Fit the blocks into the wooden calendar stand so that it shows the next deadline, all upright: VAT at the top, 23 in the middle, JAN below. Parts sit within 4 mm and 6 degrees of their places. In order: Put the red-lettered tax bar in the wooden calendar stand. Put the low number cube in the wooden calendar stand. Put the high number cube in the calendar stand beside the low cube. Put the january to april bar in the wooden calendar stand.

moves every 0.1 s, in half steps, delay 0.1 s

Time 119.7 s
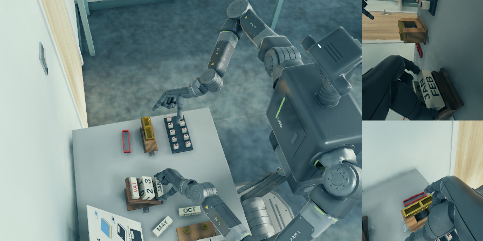C555 R493791461462571441416499554067t515491624i515602625m506543574r490540566l478539559e566736543 L487822398428568489521506402052t515497625i515407626m507455562r490458556l478459551e571777317

L495498488499500502500
L496502491494498513500
L501508498489496526500
L504516499485496533500
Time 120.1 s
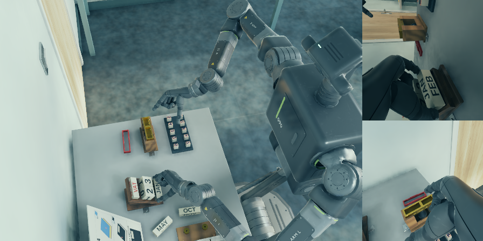C555 R493791461462571441416499554067t515491624i515602625m506543574r490540566l478539559e566736543 L486823397425565487521505402051t516497625i515406626m507455562r490458556l478459551e574780319

L504514499485496531500
L502514501490496520500
L498512501495498509500
hold
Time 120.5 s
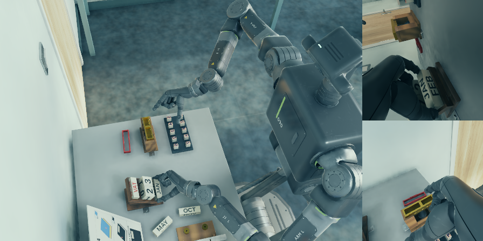C555 R493791461462571441416499554067t515491624i515602625m506543574r490540566l478539559e566736543 L486825397415550480523500403051t515497625i515406626m507455562r490458556l478459551e582788324

L498502499
hold
hold
Lt500492500i500509501
